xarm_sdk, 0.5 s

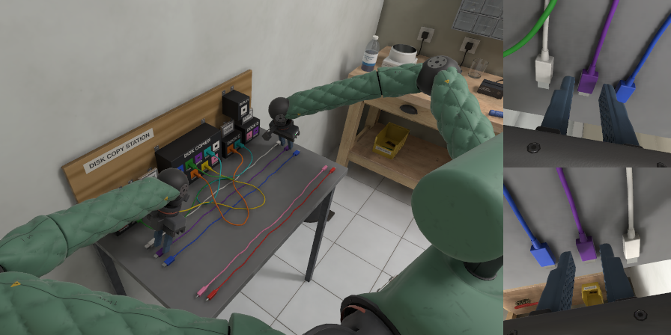R 881 -273 29, 12 -32 -94, 93 36 -1, 27. L 646 336 29, -13 32 -94, -93 -37 0, 27. Camera -11 442 875, 64 -40 -65, -50 -86 3
right.set_servo_cartesian([881.2, -272.6, 28.7, -179.7, 20.1, 111.3])
right.set_gripper_position(206)
left.set_servo_cartesian([646.4, 336.0, 29.1, 179.7, 20.1, -68.7])
left.set_gripper_position(206)

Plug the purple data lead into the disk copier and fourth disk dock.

right.set_servo_cartesian([881.8, -272.2, 14.0, -180.2, 20.1, 111.2])
left.set_servo_cartesian([646.0, 336.0, 14.5, 179.7, 20.1, -68.7])
